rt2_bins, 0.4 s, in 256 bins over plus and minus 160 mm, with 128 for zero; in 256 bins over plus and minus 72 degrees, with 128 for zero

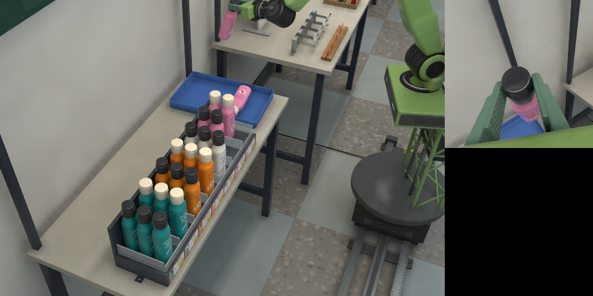R 867 46 442, 75 -63 -21, -64 -76 1, 38. Base. Camera 715 1921 1374, 8 -74 -67, -99 -10 0

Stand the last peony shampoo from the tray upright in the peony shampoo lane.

0 128 128 128 128 127 128 181 130 132 129
